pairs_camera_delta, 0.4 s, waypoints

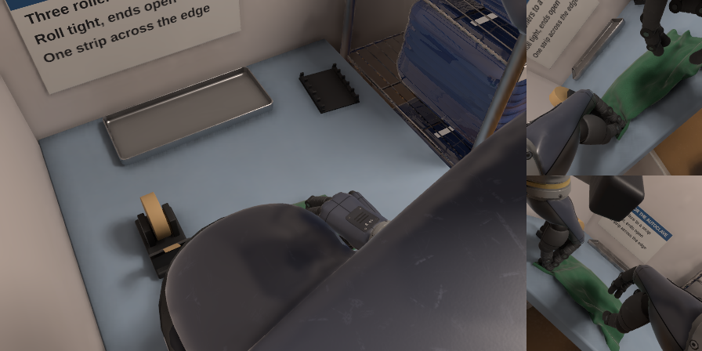R 93 95 868, -29 29 91, -60 -79 6, 30, tips 15 24 125, 23 70 126, 6 69 125, -10 40 66, -22 39 59. L -45 169 862, -6 61 79, 31 77 -56, 0, tips 16 -47 123, 25 -49 125, 6 -44 124, -10 -43 56, -22 -42 51. Base. Camera 1643, -3 -62 -78

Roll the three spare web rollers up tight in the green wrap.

R: position x=+4 y=-5 z=-4 rotation rx=-1.3 ry=+1.1 rz=-0.8 grip=+1 thumb thumb_x=+0 thumb_y=+0 thumb_z=-1 index index_x=+1 index_y=+1 index_z=-1 middle middle_x=+0 middle_y=+0 middle_z=+0 ring ring_x=+0 ring_y=+1 ring_z=+0 little little_x=+1 little_y=+0 little_z=+0 | L: position x=+0 y=-5 z=-6 rotation rx=-0.5 ry=+0.1 rz=+0.0 thumb thumb_x=+0 thumb_y=-12 thumb_z=-6 index index_x=-4 index_y=+9 index_z=-4 middle middle_x=-1 middle_y=+5 middle_z=-3 ring ring_x=+0 ring_y=+0 ring_z=+0 little little_x=+0 little_y=+0 little_z=+0 | base forward=-1 left=+0 turn_left=+0.0
